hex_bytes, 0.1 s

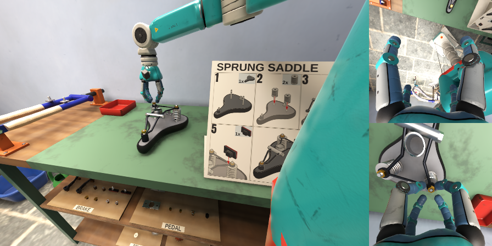R -127 158 498, 0 100 -1, -75 1 66, 27, tips 0 -20 123, 20 0 123, 0 20 123, -20 0 123. L -252 -249 142, 0 100 0, 66 0 75, 126, tips 0 73 123, 73 0 123, 0 -73 123, -73 0 123. Base. Head -49 29. Camera 276, 0 48 88, 100 0 0

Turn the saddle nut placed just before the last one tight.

7FE8068077FE7F47B1C7C800800800800800800800800800800800800800800800800800800000800800800800800800800800800800800800800800800800800
